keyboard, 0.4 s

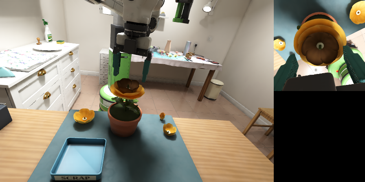R 0 162 410, 0 100 0, -97 0 24, 87. Camera 410, 7 47 88, 99 -14 0

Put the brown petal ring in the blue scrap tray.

> a3 f5
